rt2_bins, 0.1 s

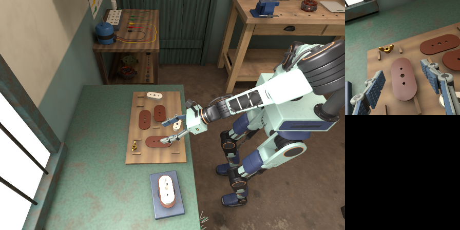R 525 116 88, 79 -5 -61, -5 -100 2, 76. Base. Camera 533 640 814, -4 -65 -76, -100 2 3

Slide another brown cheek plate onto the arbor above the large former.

0 132 129 123 128 127 129 114 128 128 128
